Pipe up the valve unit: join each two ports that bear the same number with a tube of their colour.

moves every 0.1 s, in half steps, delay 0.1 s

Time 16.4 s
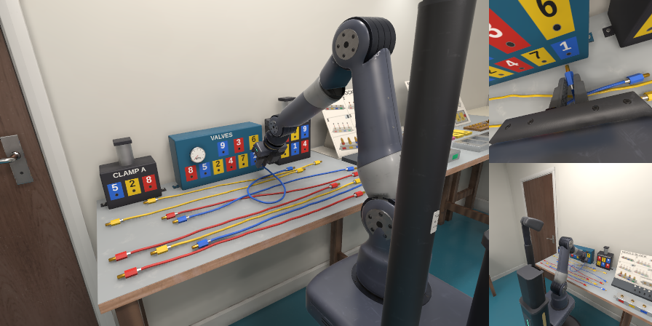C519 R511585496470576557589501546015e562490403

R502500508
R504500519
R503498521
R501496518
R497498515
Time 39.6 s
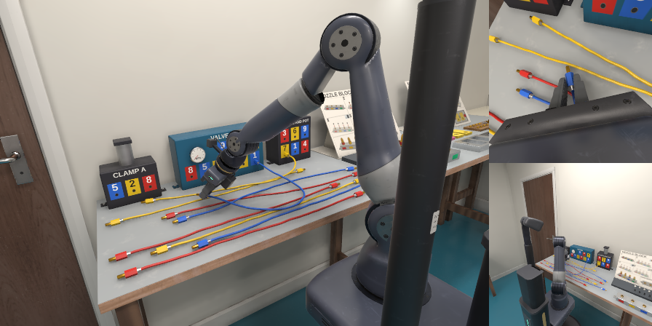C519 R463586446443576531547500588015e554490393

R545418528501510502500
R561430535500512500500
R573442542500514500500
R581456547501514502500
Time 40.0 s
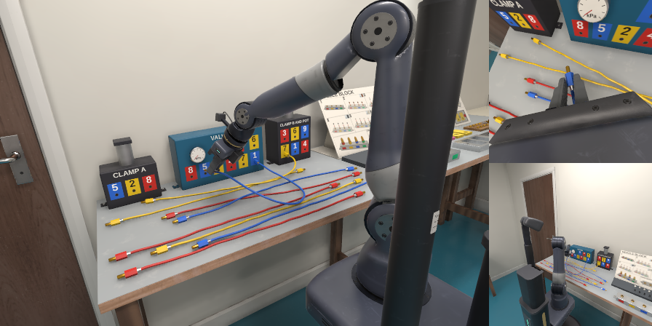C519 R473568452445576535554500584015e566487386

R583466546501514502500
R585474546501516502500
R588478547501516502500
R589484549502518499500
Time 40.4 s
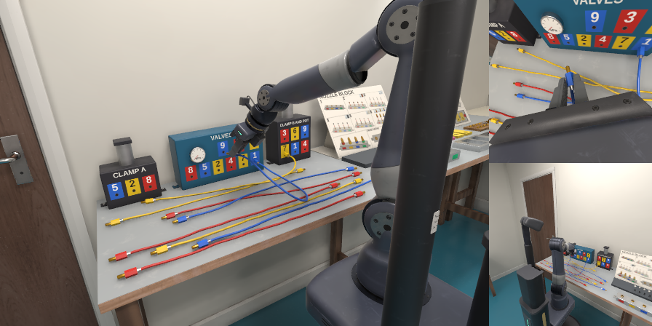C519 R491560462448575542563501578015e575486380

R590488551502518499500
R590492551502518499500
R590494551501518502500
R589498553501518502500
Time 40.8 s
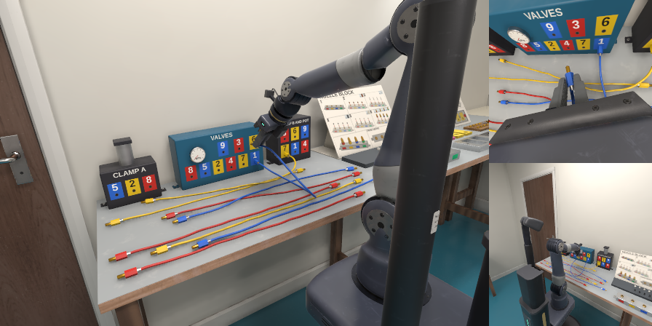C519 R510557472453574548572500569015e578486375

R587502554502516499500
R587508557502516499500
R584512556502516499500
R580518558502516499500
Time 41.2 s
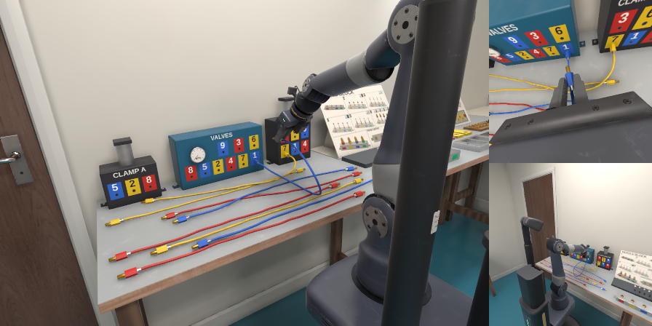C519 R530558484459573554580501560015e577486376

R578524562503514501500
R573532565503512501500
R565540567500512500500
R551550568500510500500
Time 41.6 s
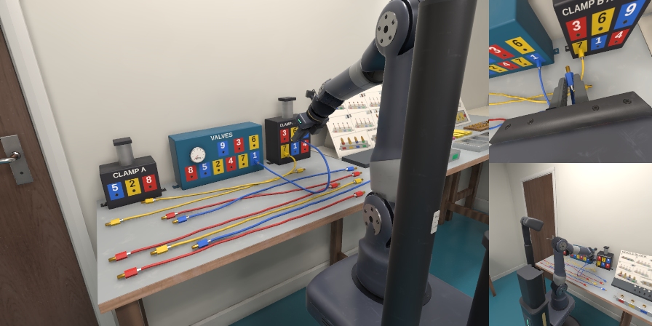C519 R546563497464572559586500551015e576486386

R538558568502508499500
R522564564502506499500
R507564553
R496554539
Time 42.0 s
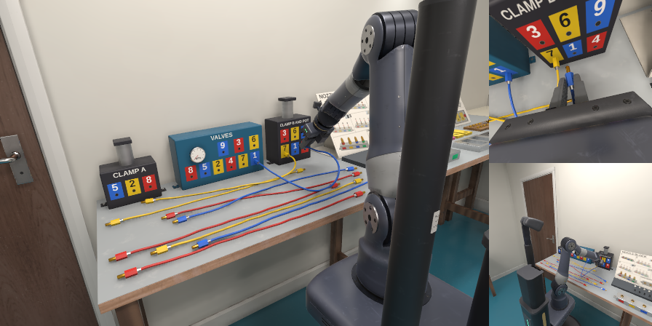C519 R555576512468572561589500546015e576489404

R494540526
R496518514
R498504501
hold
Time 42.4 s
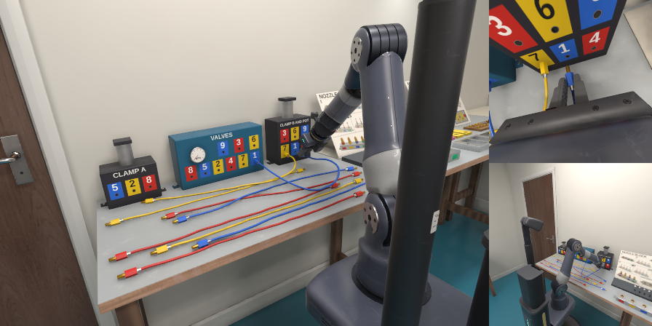C519 R554585519468572562589500546015e575493414

hold
R499498507
R499498514
R498500517
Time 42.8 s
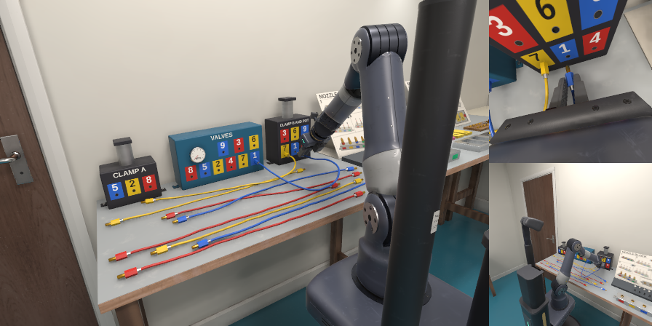C519 R554584519468572562589500546015e575493415

R497498515499498498500
R496498514
R495498512500500500500
R494500510
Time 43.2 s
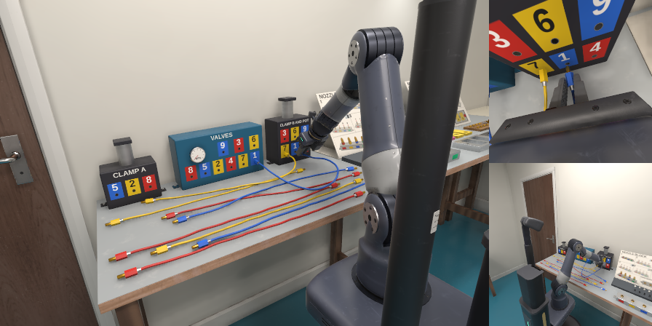C519 R553584523468573561588500547015e575494417

R495498512
R493498516
R489498517
R487498521
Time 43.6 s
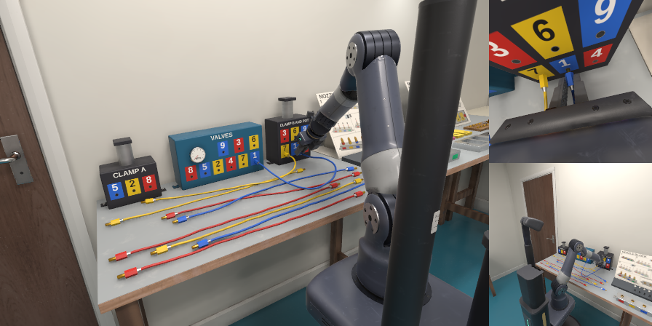C519 R552584526468573561589500546015e574495419

R485498527
R483500530
R483500530
R483498530
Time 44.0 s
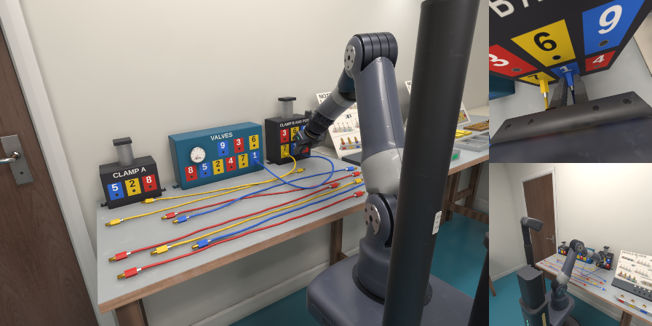C519 R552585527469574559589500546015e574496422

R483498528
R488498520
R494498510
R498498501
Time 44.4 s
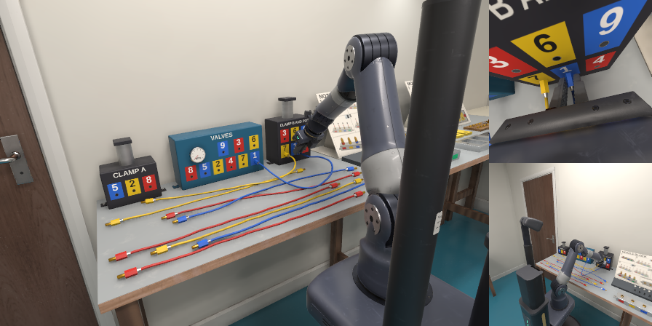C519 R551585528469575559589500546015e573496421

R501498493
R501498493
R501498493
hold
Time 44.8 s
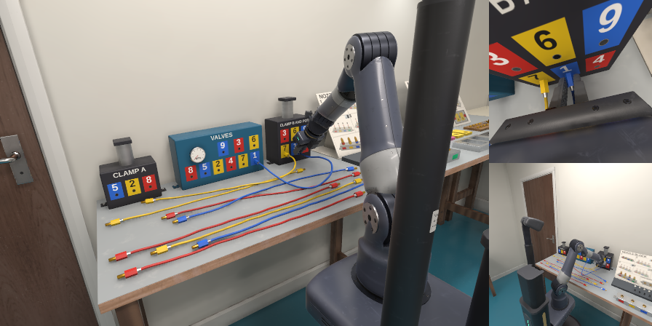C519 R551585528468573561589500546015e574496421

hold
R500498496500500500517
R500498496
hold
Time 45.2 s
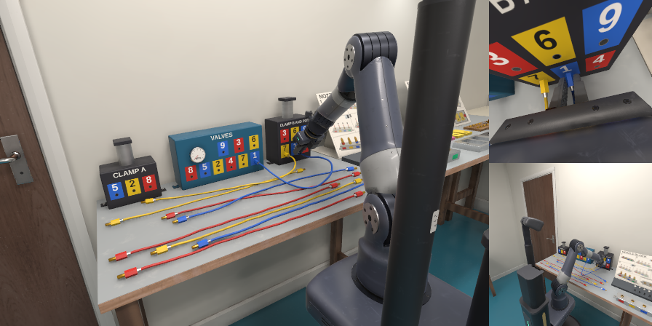C519 R551585527469573561589500546024e574496421

R501494497
R503478485
R499460466501498502500
R474448441499494503500
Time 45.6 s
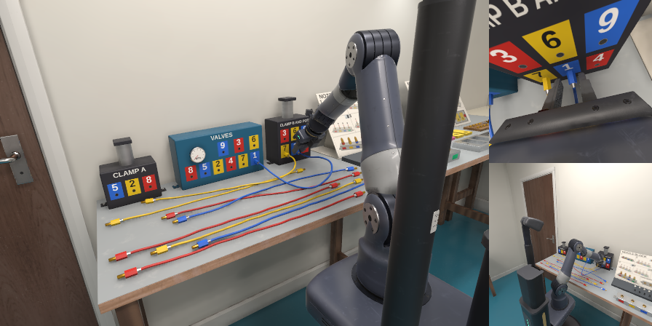C519 R552581525468573561589500546032e574495418

R446448423498488501500
R420458418499482498500
R405468420499480498500
R396478425499478498500
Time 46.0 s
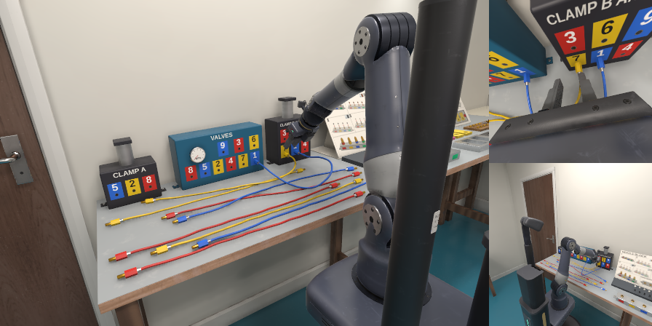C519 R535571507462573556583500556032e572488400

R392482430498474501500
R392486434498472501500
R391488435497472499500
R386490435497470499500
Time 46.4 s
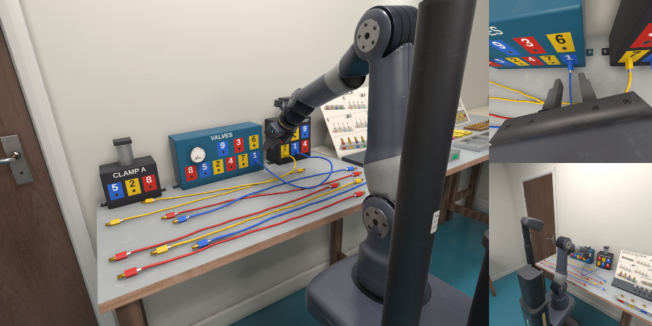C519 R514568493453574549572500570032e570487395

R384492436498470501500
R387496437500470500500
R385496438499468498500
R385498441497468499500
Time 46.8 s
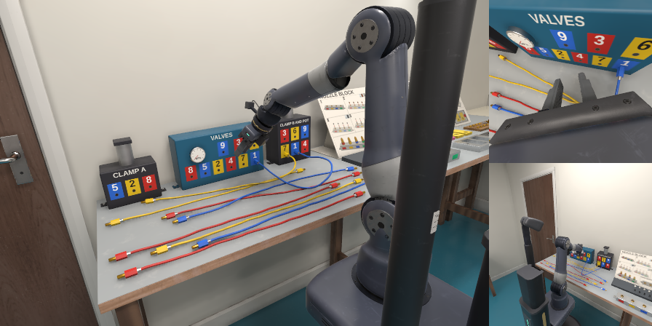C519 R489567479445575537555499584032e566488394

R383500442497468499500
R384502443500470500500
R386506442500472500500
R384510443498472501500
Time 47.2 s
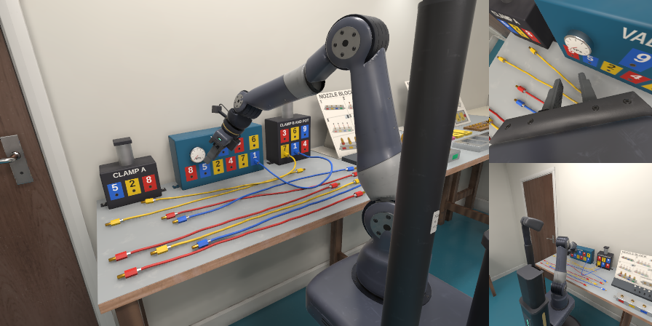C519 R464567466439576523534500594032e557490398

R384514448498474501500
R384522452500476500500
R386528456500478500500
R391542460500480500500
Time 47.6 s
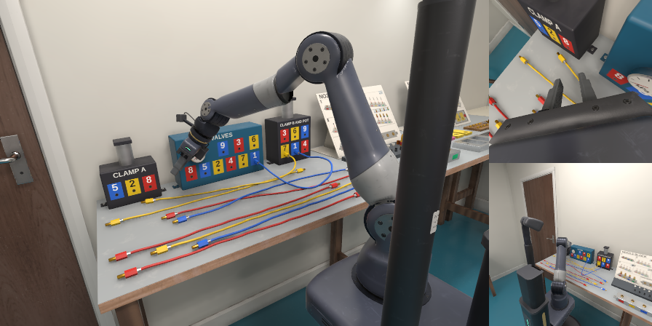C519 R438571455436577510516500599032e543496403

R401554470500484500500
R431558488498490501500
R463554503
R485532506
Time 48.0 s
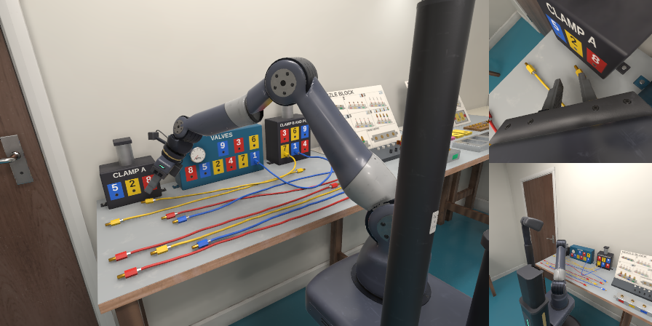C519 R420583450436577503506501600032e527506407

R497508504501500502500
R503498501
hold
hold
hold
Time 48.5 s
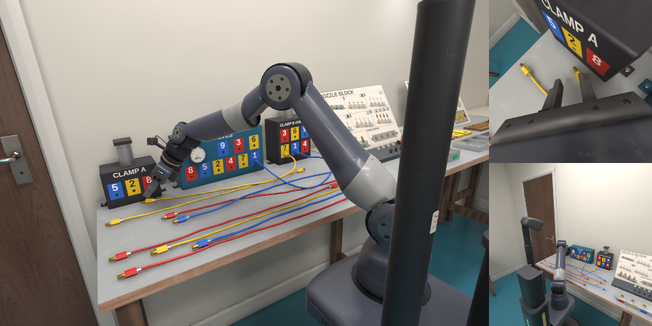C519 R419585451436577504506500600032e524508409

R503498501
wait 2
R498502513500498500500
R493508524500496500500
R494522522
R498534513
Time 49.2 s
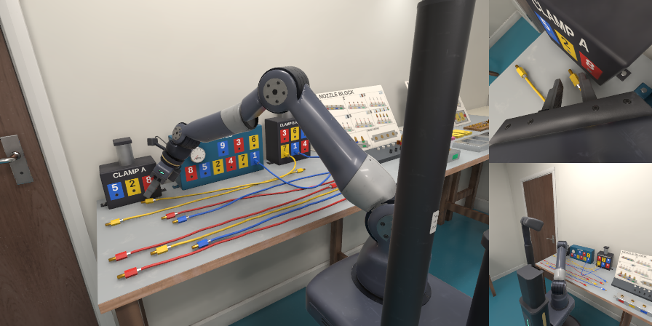C519 R417587454436577502504500600032e523510411

R500532504
R503524501
R503510501
hold
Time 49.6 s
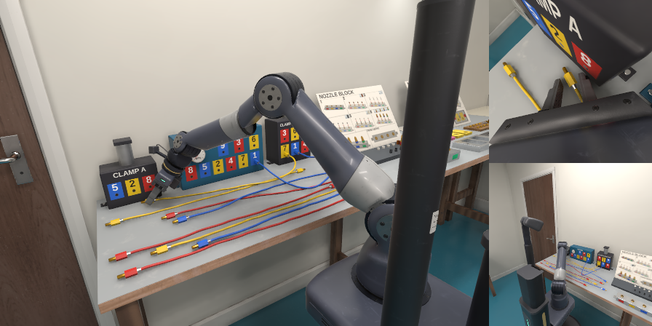C519 R417594455436577502504500600032e520513413

hold
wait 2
R502498499500500500468
hold
hold
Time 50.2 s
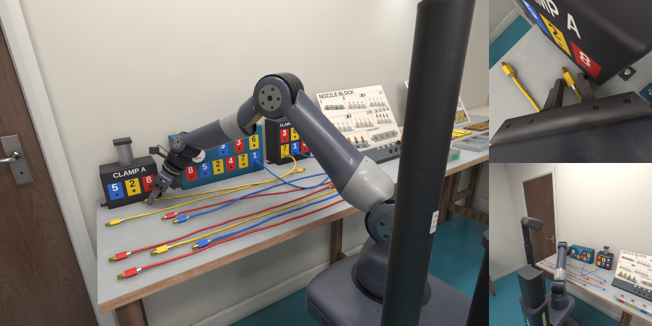C519 R417594455436577502504500600024e520514413

hold
R502498499
hold
R503494498
R509472495500502500500
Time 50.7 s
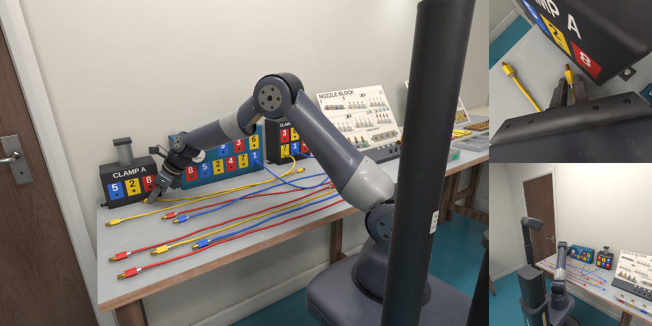C519 R417594455436577502504500600015e520514413

R517446493500506500500
R535418497501514502500
R555402504500522500500
R578404512500528500500
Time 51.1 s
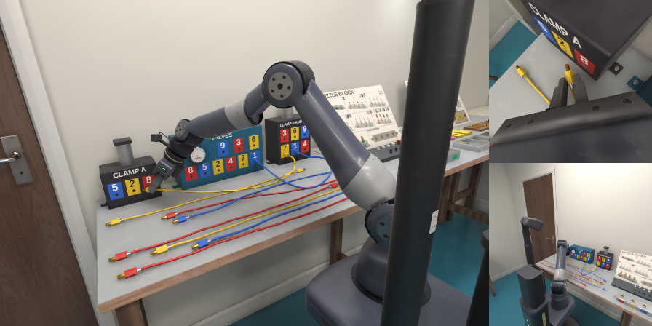C519 R422581455436576508512500599015e526508409

R594420516500532500500
R605434520500538500500
R613448522500540500500
R622464526500542500500
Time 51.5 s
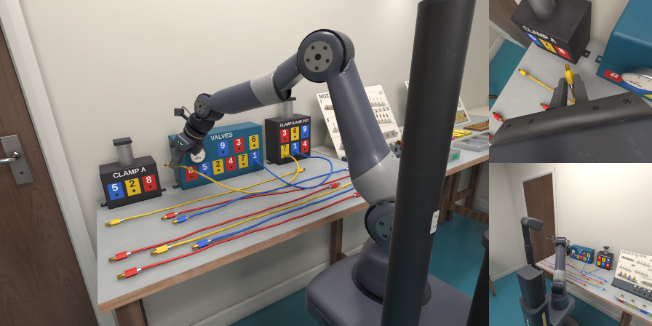C519 R443564458440576524537500593015e543495401

R626476528500544500500
R627486530502544499500
R627496535502544499500
R624510541500542500500
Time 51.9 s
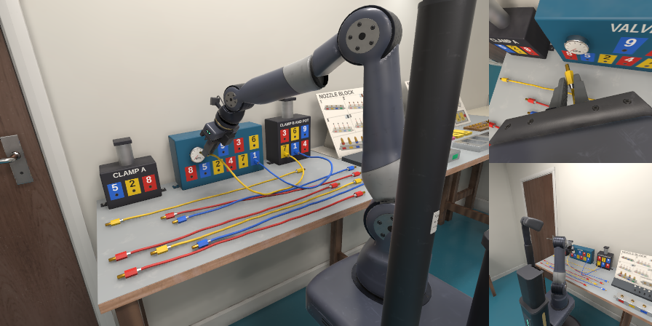C519 R470560464450576542565500576015e560488391

R620524548499540498500
R609540556499536498500
R592556566500532500500
R560576572502524499500
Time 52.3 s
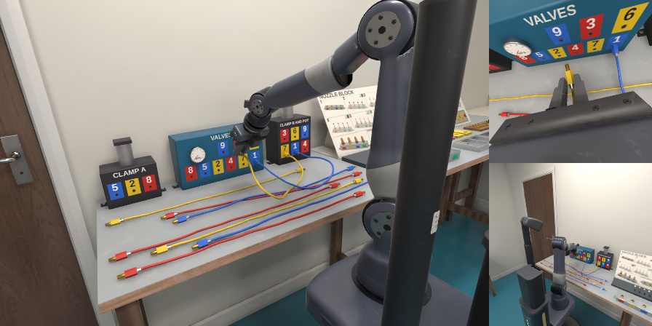C519 R495566475464576554584501554015e568486387

R534584573502514499500
R510574559500506500500
R496554541500502500500
R494530522
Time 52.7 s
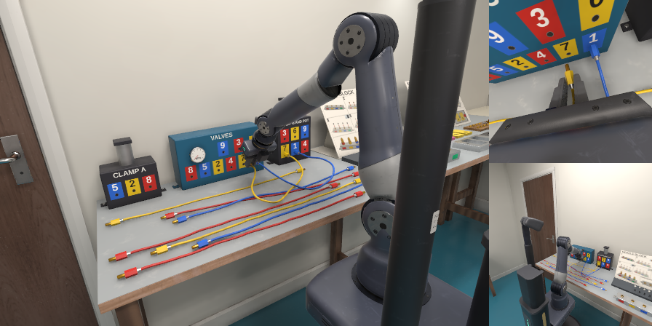C519 R501582489470576558589501546015e561489398

hold
hold
hold
R501500506
R501500513
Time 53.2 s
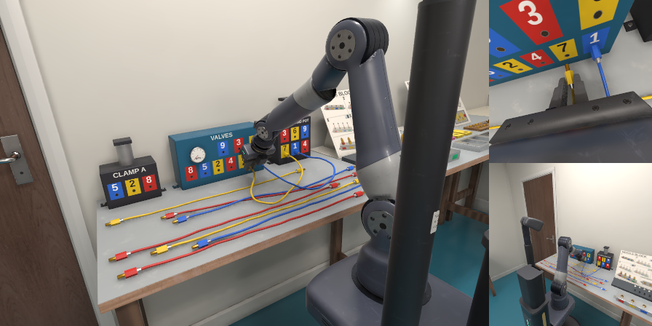C519 R500585491470576558589500546015e559490402

R500500516
R499500514
R498498513
R497498511
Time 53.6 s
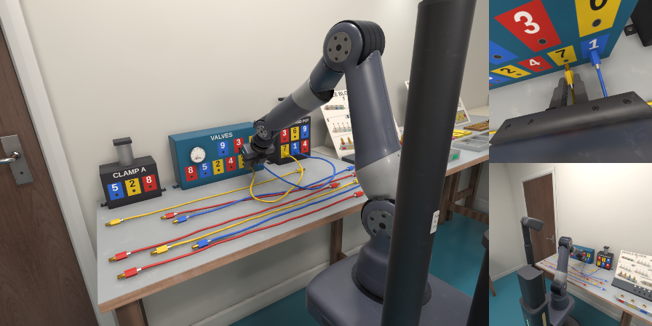C519 R500585494470576558589500546015e558491404

R494498510
R494500510
R493500513
R492500518
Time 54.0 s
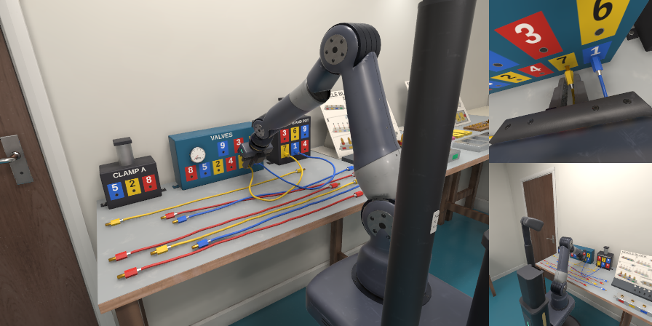C519 R498585497470576558589500546015e557492406

R489500525
R488498527
R484498532
R483498535
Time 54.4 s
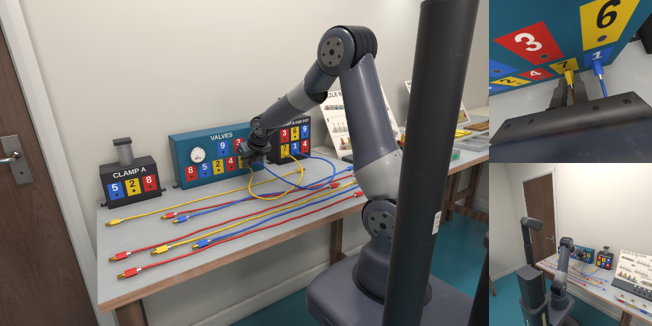C519 R497585498471577556589500546015e555493408

R486498528506500503500
R488498527
R492498518
R496498509
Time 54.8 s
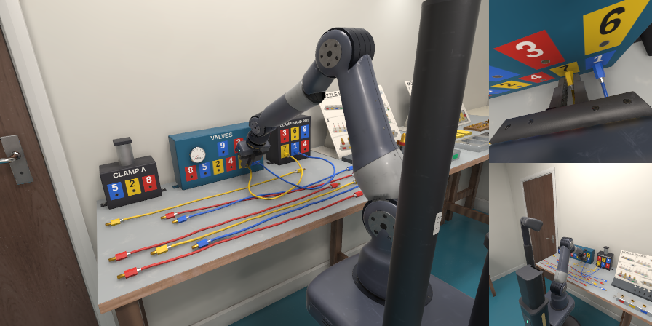C519 R497585499471578556589500546015e554494409

R503498501
R506498494
R505498493
hold
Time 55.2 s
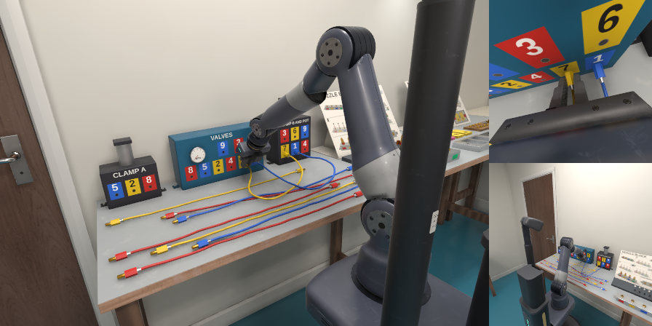C519 R497585499470576558589500546014e555493408

hold
R504498495499500498518
R503498498
hold
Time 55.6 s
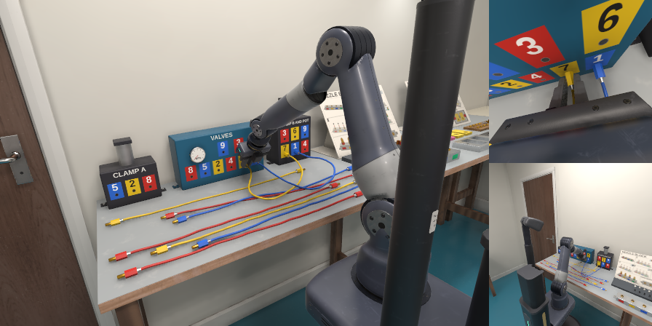C519 R497585499470576558589500546016e555493408

R501494497
R505478484
R503462464500498500500
R483456432500488500500
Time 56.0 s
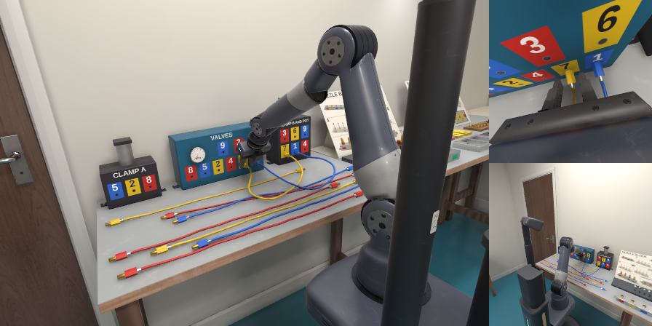C519 R497583498470576558589500546032e556492406

R458462404500476500500
R441472391500466500500
R434482390500462500500
R429488389498456501500
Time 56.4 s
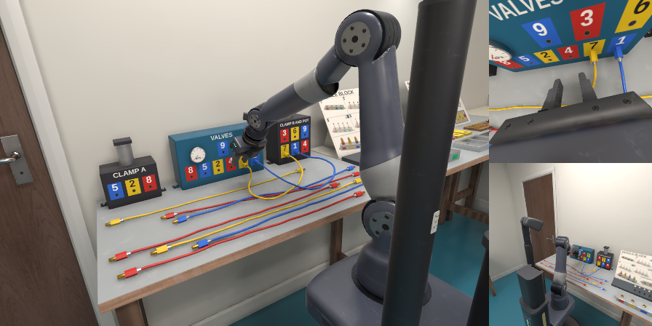C519 R489575479462576553580499560032e562488394

R424492389498450501500
R423492390500448500500
R423496390499446498500
R423498390497442499500
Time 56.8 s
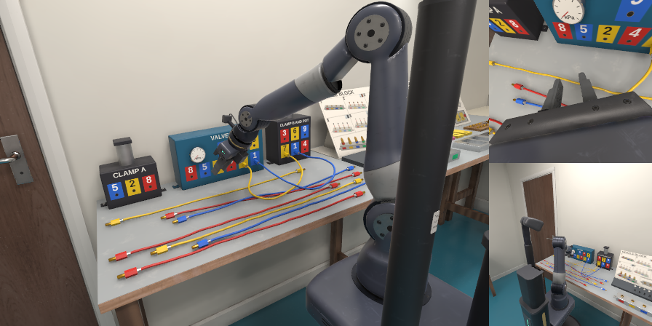C519 R471573452444576533550499586032e563487388

R423500390498442501500
R422500388498442501500
R423502390500444500500
R422506392500446500500
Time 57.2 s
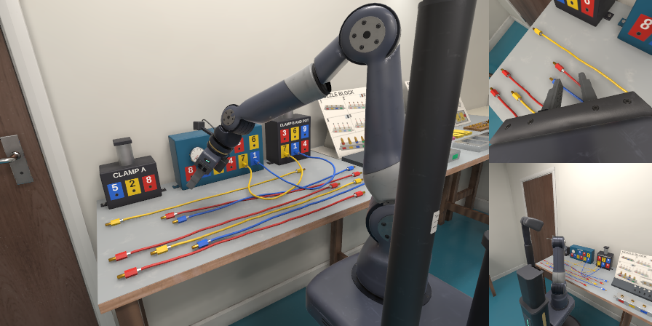C519 R456573430436577510515500599032e558488389

R424508391498448501500
R425512393498452501500
R427518397498456501500
R427528398498462501500
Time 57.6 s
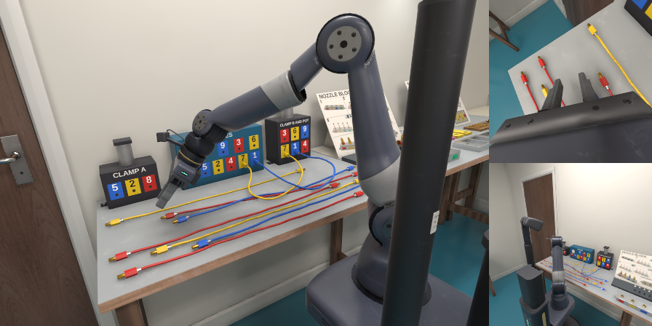C519 R439574407438577485477500597032e547491389

R434536406500470500500
R449542430500480500500
R469542456498490501500
R487524480
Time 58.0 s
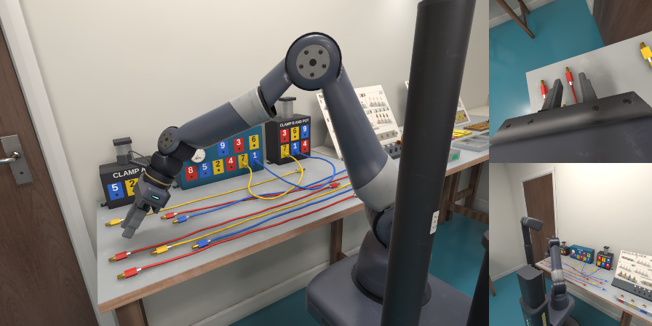C519 R424583386443577471455500589032e530499388

R497506495
hold
R503500501
R503502501
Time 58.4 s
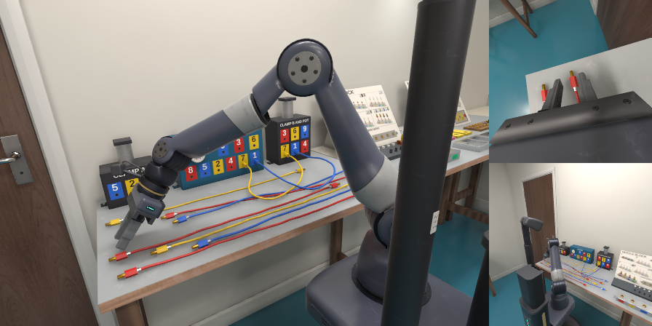C519 R423585384443577470454500589032e529499388

R500510500
R498522501
R500528500
R501530502
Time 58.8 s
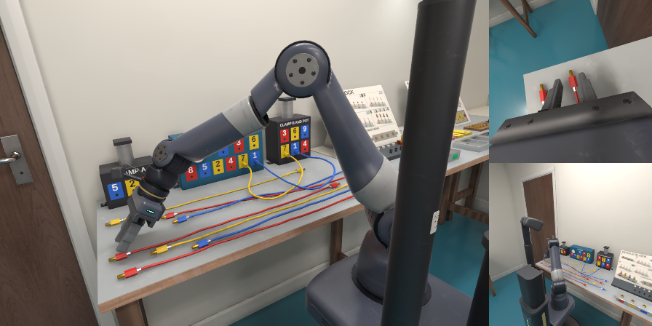C519 R422588385443577470454500589032e528500388

R501524502
R503518501
R502508499502500499500
hold
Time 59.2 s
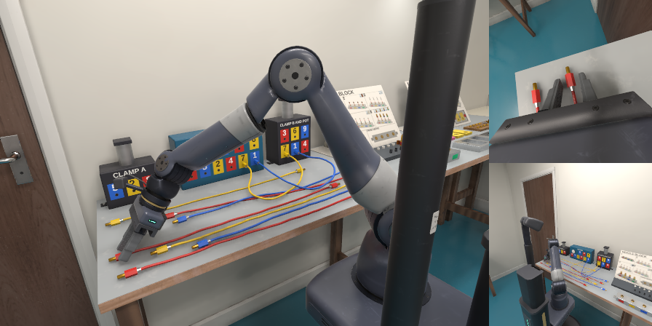C519 R422594385443576470454500589032e525502388

hold
hold
R503498501500500500468
hold
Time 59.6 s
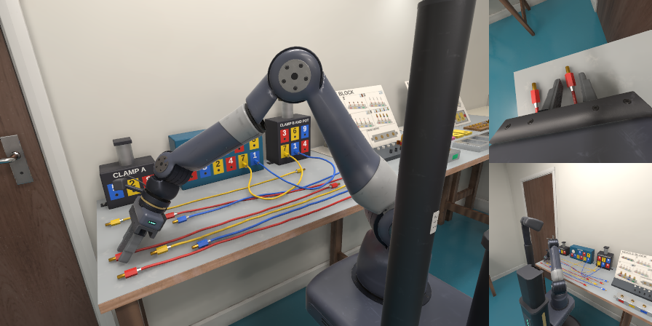C519 R422594385443577471454500589032e525502388

hold
hold
hold
hold
R496486497
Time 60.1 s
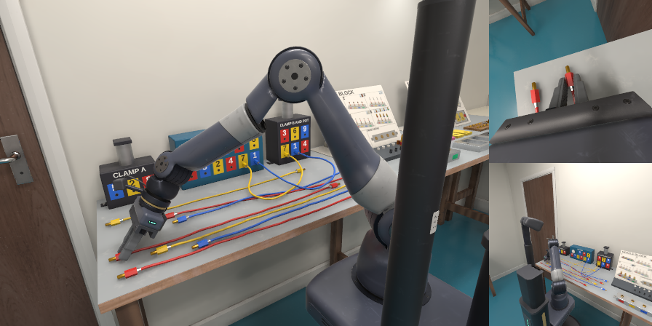C519 R422594385443577471454500589015e525502388

R486462492
R470436483
R445418471499500503500
R430410465
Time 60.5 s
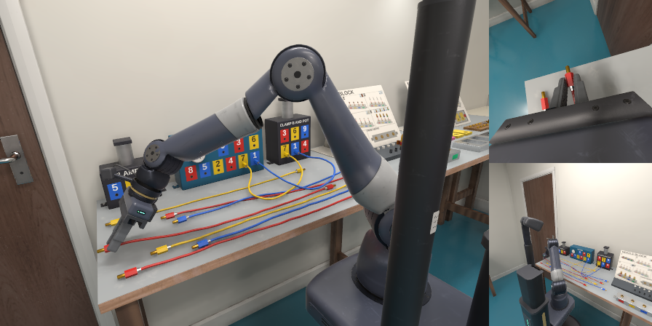C519 R417584382443577471454500589015e526502387

R422406463
R426402470
R430394477498504501500
R450392500498512501500
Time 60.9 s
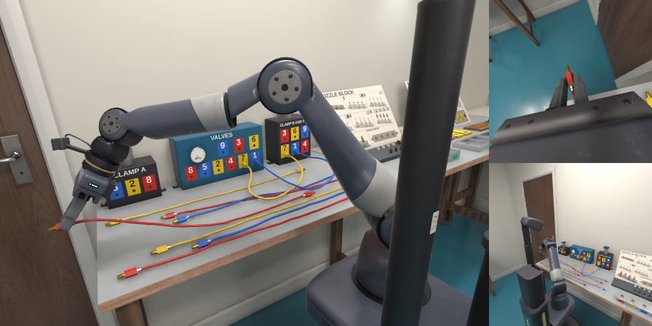C519 R401563375443577471455500589015e519506384

R476394531499522503500
R513412564499528503500
R549450587501532502500
R572484597501536502500
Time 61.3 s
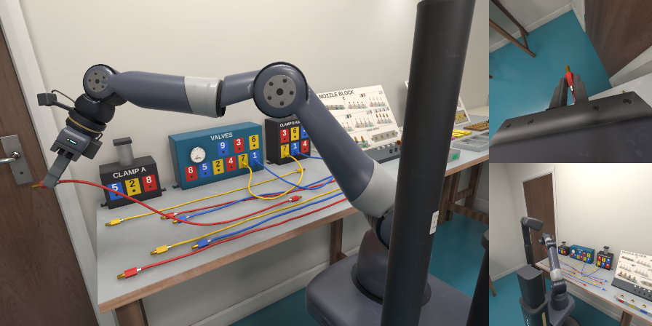C519 R399544384438576481471500596015e517508385

R587502598500538500500
R592514595502540499500
R594520594502544499500
R594526592500546500500
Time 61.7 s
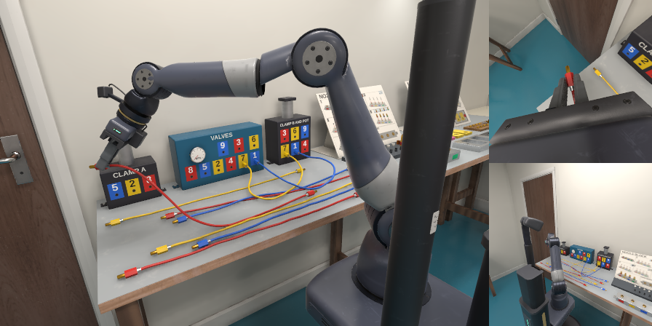C519 R417545406435576500500500600015e535496387

R594528587499546498500
R596530586501546497500
R600532584502548499500
R601534583500548500500
